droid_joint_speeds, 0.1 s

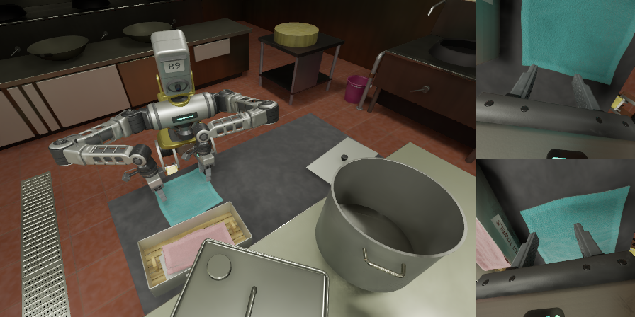R joints 105 57 -96 122 -81 85 -34, 379 -189 117, 7 10 -99, -98 -15 -9, 60. L joints 105 21 -93 116 -83 82 12, 348 6 118, 10 -8 -99, -99 -15 -9, 59. Torso joints 224. Base. Camera 1072 -129 892, -67 27 -69, 39 92 -1

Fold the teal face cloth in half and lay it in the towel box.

[-0.29, 0.07, -0.13, 0.17, -0.16, -0.17, 0.03, 0.45, -0.26, 0.07, -0.19, 0.31, -0.28, -0.22, 0.29, 0.46, -0.001, 0.000, 0.000, 0.00]
